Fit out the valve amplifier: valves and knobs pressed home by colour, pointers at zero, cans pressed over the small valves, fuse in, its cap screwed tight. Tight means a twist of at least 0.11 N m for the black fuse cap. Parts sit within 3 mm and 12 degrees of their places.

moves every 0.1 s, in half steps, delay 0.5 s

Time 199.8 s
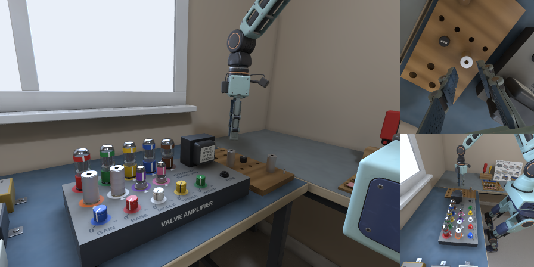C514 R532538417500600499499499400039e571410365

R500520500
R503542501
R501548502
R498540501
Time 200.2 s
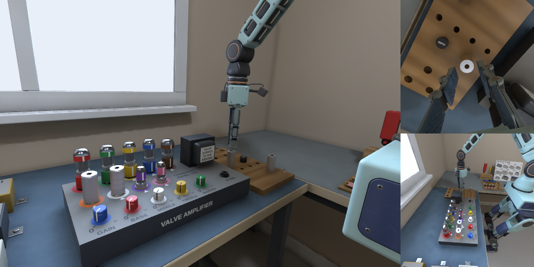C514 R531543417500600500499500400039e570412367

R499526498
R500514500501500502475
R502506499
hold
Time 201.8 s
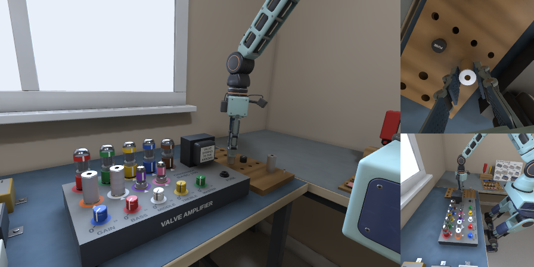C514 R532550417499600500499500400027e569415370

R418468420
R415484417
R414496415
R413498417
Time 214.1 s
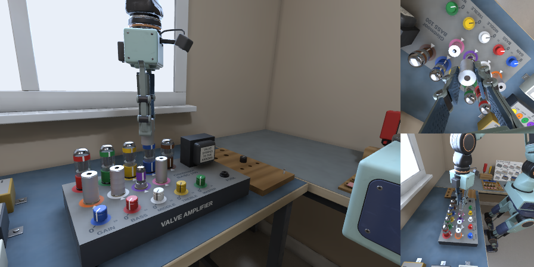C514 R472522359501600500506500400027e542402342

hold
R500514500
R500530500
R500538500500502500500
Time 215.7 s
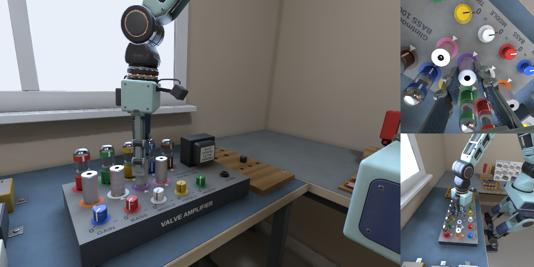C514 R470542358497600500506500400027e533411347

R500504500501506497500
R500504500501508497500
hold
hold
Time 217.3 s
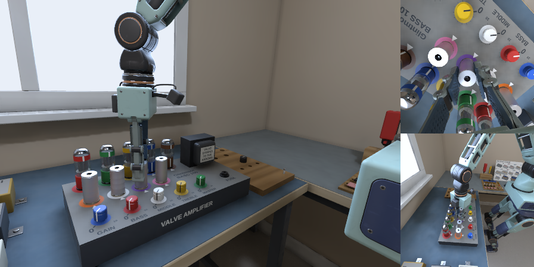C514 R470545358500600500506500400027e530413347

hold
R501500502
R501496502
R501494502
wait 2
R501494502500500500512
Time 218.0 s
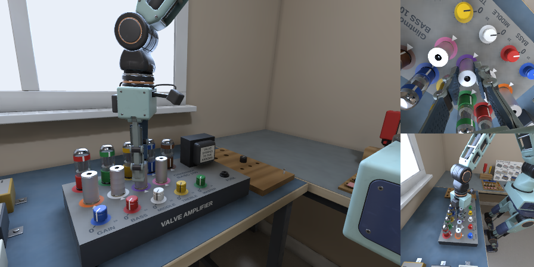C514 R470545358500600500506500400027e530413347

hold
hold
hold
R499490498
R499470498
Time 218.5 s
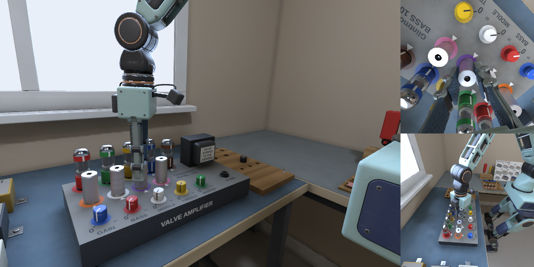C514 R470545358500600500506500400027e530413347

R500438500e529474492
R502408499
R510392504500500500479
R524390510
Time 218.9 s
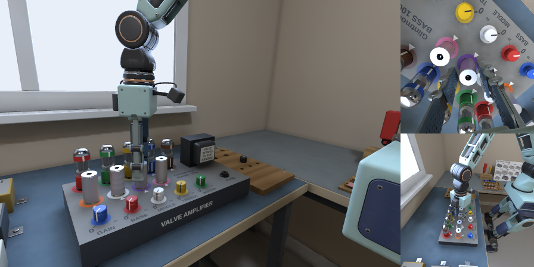C514 R470544359500600500506500400039e531412347

R551416524499498498500
R586452539499494498500
R608488550497490499500
R614514554499488498500
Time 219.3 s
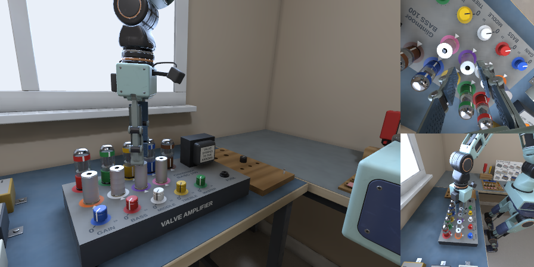C514 R470532359500600500506500400039e537407345

R613530552500488500500
R613534552500488500500
R613532552499488498500
R611534551501488497500
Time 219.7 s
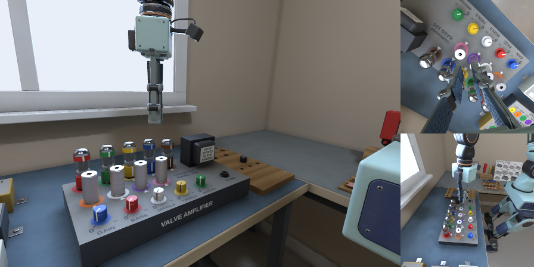C514 R484514365500600500508501400018e555395338

R613534552502488499500
R613532552502488499500
R613534552501488497500
R613534552499488498500
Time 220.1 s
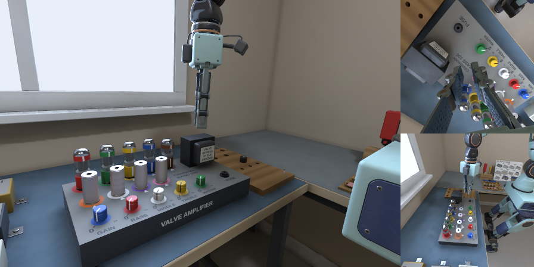C514 R509520376499600500518500402018e565393338

R615534551500488500500e553516534
R613534552502488499500e555518533
R609542552502488499500
R603556548501490497500
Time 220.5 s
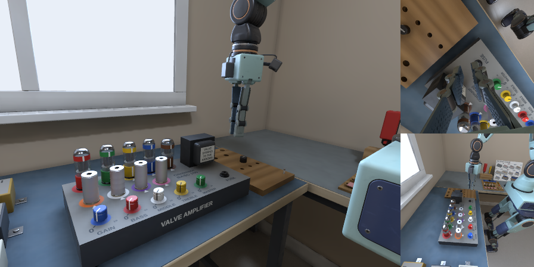C514 R531526386499600500525500403018e572393340

R583566537
R549568523502498499500
R522558510
R506536504
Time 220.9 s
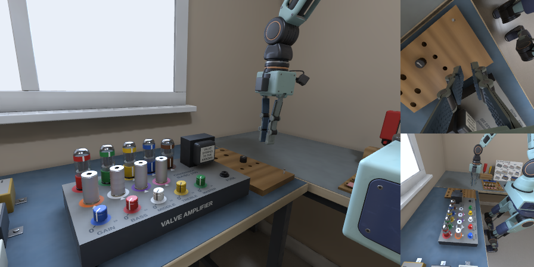C514 R556534396499600499534500406018e584396348

R501516502
hold
hold
hold
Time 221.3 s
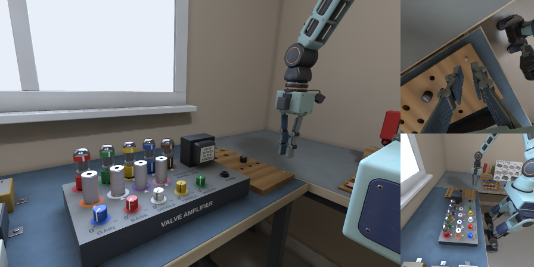C514 R573547404499600499539499408018e592405359

R497516499
R497530499
R497526499
R497514499502500499482
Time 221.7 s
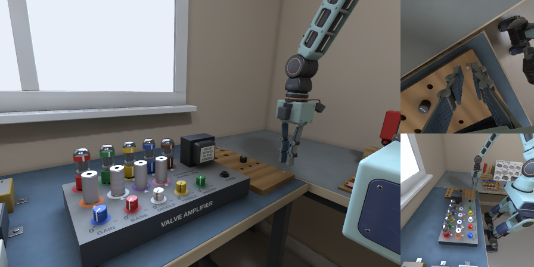C514 R574552405500600500539500408018e592408362

hold
R500502500500500500500
hold
hold
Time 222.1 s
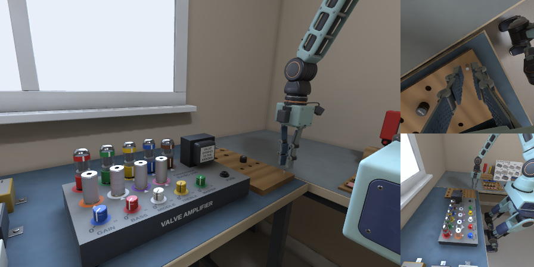C514 R574556404500600500539500408018e591410364

hold
R500498500
R500484500
R500466500
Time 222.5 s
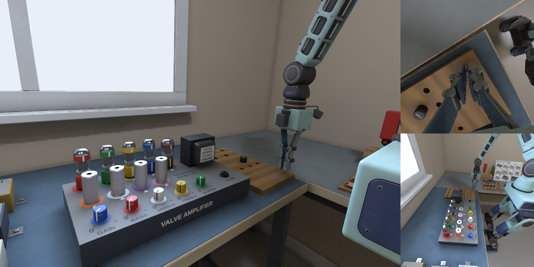C514 R574557404500600500539500408005e590411365

R499444498
R494428496
R469432483498496501500
R437448468498492501500
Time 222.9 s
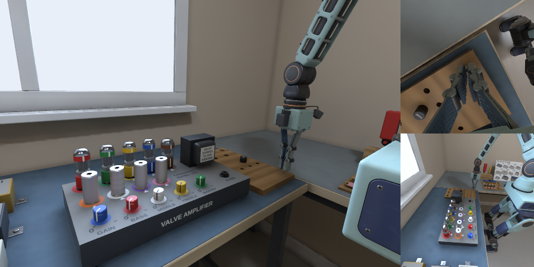C514 R574557404500600500539500408005e591411365

R407468455499486498500
R390482445499482498500
R384488441500480500500
R384490441499480503500
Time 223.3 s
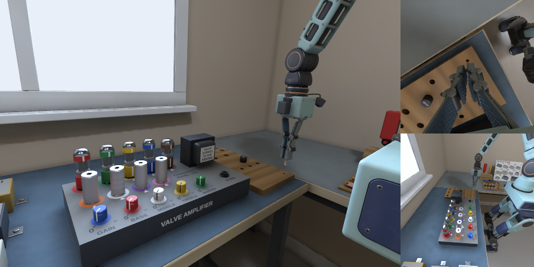C514 R573544404500600501539501408005e591402355

R386488442499480503500
R390490445498480501500
R409500454498486501500
R431512464
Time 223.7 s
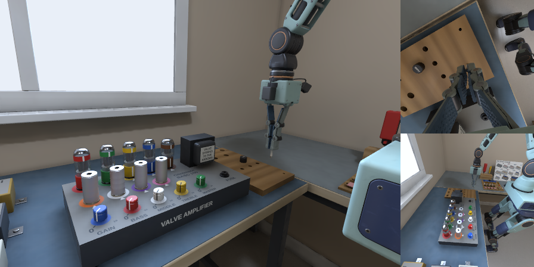C514 R555538395501600501548500412005e582398350

R462518481499498503500
R487516495
R497510499
R500504500
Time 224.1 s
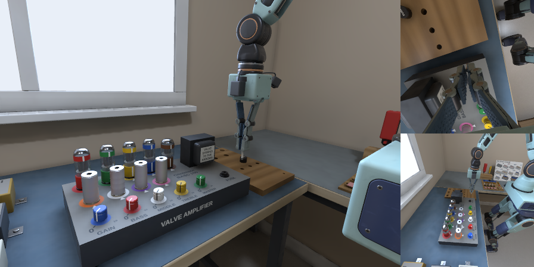C514 R527535382501600501562500421005e568397348

hold
hold
R501502497
R502504495503500501500
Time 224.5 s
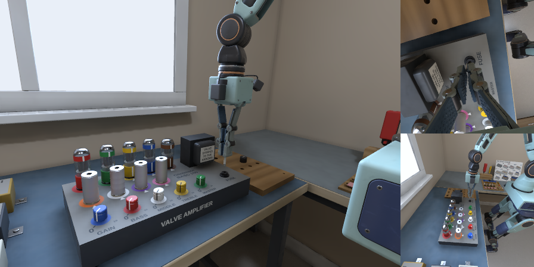C514 R520538378500600500563500422005e565399349

R501508493
R501512493503500501500
R503514497
R502512499
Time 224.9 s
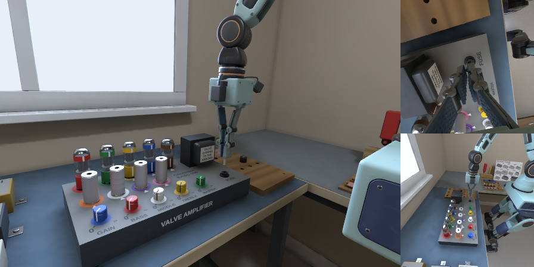C514 R520539378500600500563500422005e565399350

R500510500
R500510500
hold
hold
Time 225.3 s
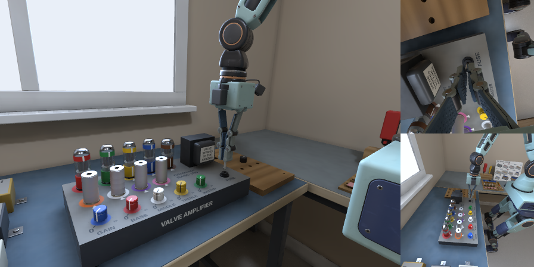C514 R520541376499600502563502422005e564399349

hold
R500512500
R500522500
R500526500
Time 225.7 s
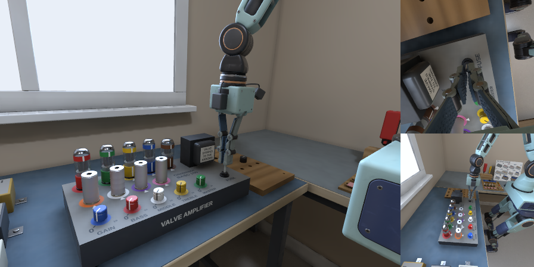C514 R521543376499600502563502422005e563400351

R500520500
R500512500
hold
hold
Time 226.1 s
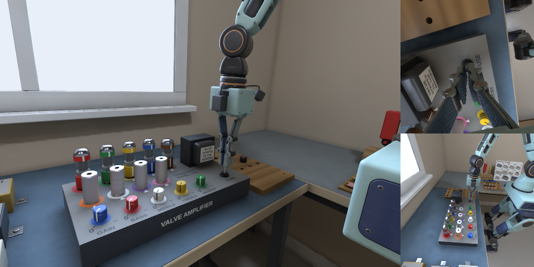C514 R521546376499600502563502422005e561401352

R500504500500500500512
hold
hold
hold
R500488500
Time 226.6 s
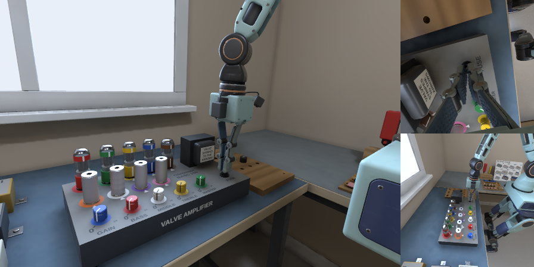C514 R520548376499600502563502422005e560402353

R500470500
R500442500
R500412500
R507402512498496501518
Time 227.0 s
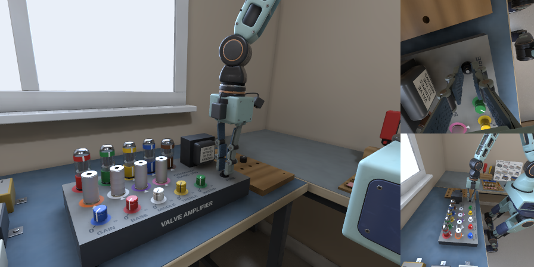C514 R520549376499600502563502422018e560403354

R517410534498490501500
R529438564497480499500
R541476591499464498500
R550510607499454498500
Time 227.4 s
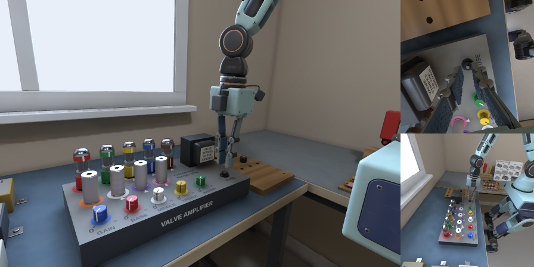C514 R520542377499600502563502422018e563399350

R553530610499452498500
R552542608500452500500
R549548605500452500500e542564580
R546558598502454499500e537570578
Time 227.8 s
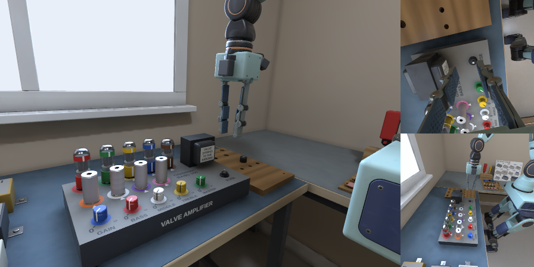C514 R524523384499600502569502428036e573393341

R541574587502458499500
R529580564502468499500
R518576538502484499500
R507558517
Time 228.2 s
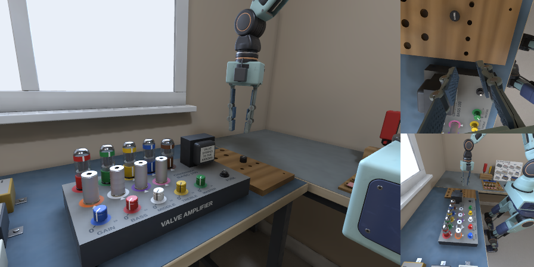C514 R535528407499600500590500456036e581402357

R502536506
R500516500
hold
hold
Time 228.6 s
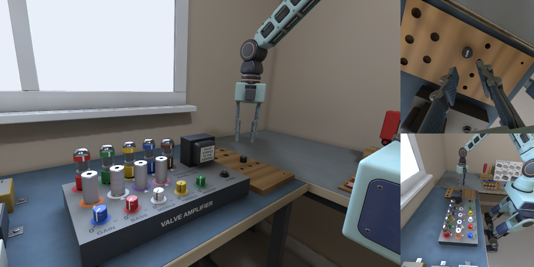C514 R544545426500600498599500487036e587421375

hold
R498516501
R497532499
R497534499
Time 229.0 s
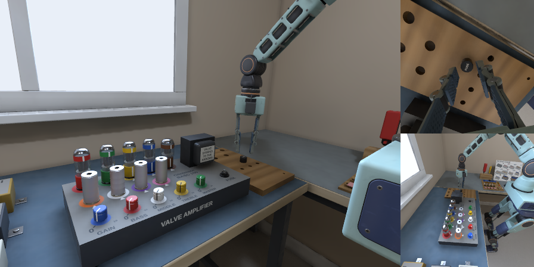C514 R545552427500600499599500488036e587424377

R500524500
R500516500
R500510500503500501476
hold
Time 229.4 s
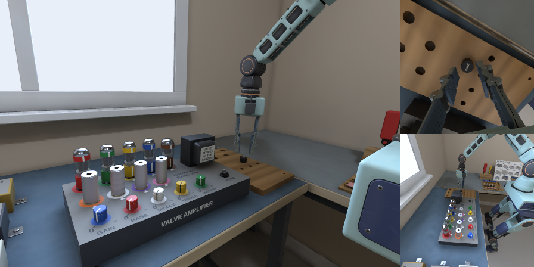C514 R545553427500600500599500488036e586424377

R500500500500500500500
hold
hold
hold
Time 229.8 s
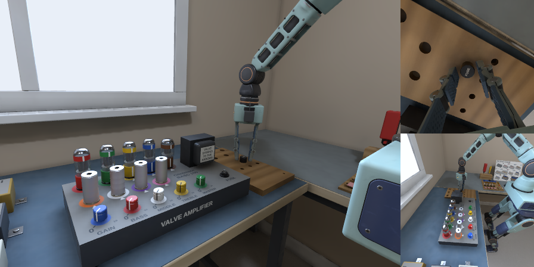C514 R545559427500600499599500488036e585428379

R500496500
R500478500
R498454496500498500500
R490424481500486500500
